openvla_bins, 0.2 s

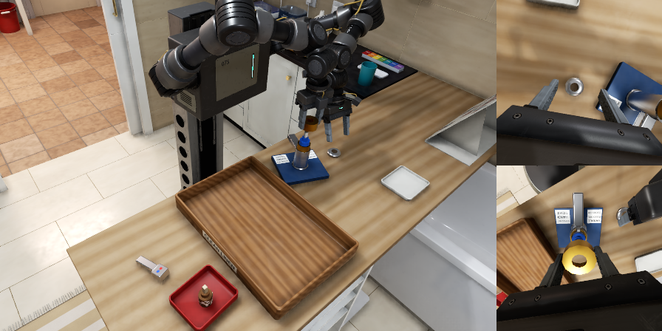R 202 -141 1166, -5 74 67, 88 -29 38, 55. L 334 -113 1321, 16 91 38, -84 33 -43, 76. Base. Camera 1728, 5 -74 -67

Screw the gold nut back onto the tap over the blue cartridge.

126 132 135 128 124 125 103 129 142 141 128 128 128 176 128 128 128
